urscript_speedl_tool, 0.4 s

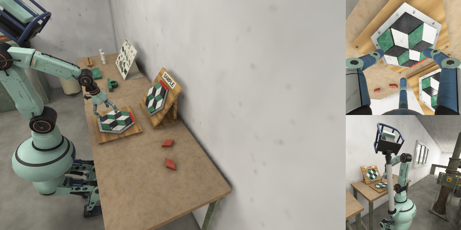R -381 740 928, 25 96 9, 65 -24 72, 95, tips 0 -55 146, 49 28 147, -48 28 147. Base. Camera 871, 2 63 77, 100 -3 0

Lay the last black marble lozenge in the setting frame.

speedl(in_tool([0.165, 0.023, -0.123, -0.28, -0.10, 0.39]), a=5)
rq_move(85)
set_thumb([0.000, 0.000, 0.000])
set_index([0.000, 0.000, 0.000])
set_middle([0.000, 0.000, 0.000])
set_base([0.000, 0.000, 0.000])
